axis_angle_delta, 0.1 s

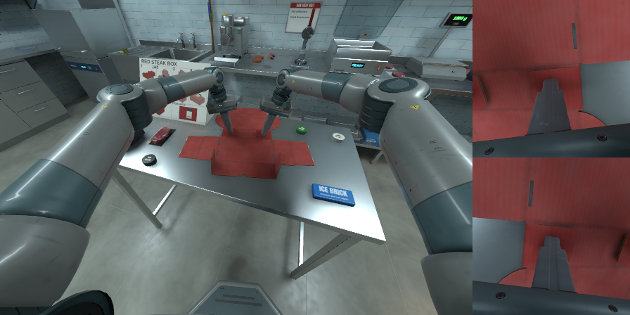R 788 -84 21, 1 24 -97, 1 97 24, 0. L 789 86 21, 1 -24 -97, 1 97 -24, 0. Base. Head 4 45. Camera 136 6 486, 71 5 -71, 8 -100 0

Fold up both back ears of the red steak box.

right position: 0.0 0.0 0.5; rotation: -0.89 0.45 0.02 0.5; gripper: 0.0
left position: -0.1 -0.1 0.4; rotation: 0.96 0.26 -0.05 0.5; gripper: 0.0
base: 0.0 0.0 0.0
